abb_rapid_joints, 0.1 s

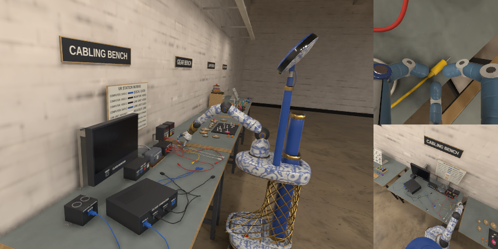R joints -4 53 -20 82 56 22 6, 737 -74 17, 54 1 -84, 45 -85 28, 24, tips 0 -20 133, 17 10 133, -17 10 133. Torso joints 529. Base. Camera 98 1775 702, 30 -92 -24, -95 -32 6
MoveAbsJ [-4.3,52.8,-19.5,81.9,55.9,21.8,6.5], vmax, fine, tool0;
g_MoveTo 23.9;
Set_thumb [0.0,-20.1,132.7];
Set_index [17.1,10.1,132.8];
Set_middle [-17.1,10.2,132.7];
Set_torso [529.2];
Set_base [0.0,0.0,0.0];

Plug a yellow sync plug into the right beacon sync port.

MoveAbsJ [-3.4,53.6,-18.1,81.8,56.7,20.5,5.1], vmax, fine, tool0;
g_MoveTo 23.8;
Set_index [17.0,10.1,132.9];
Set_middle [-17.0,10.2,132.8];
Set_base [0.0,-0.2,0.0];
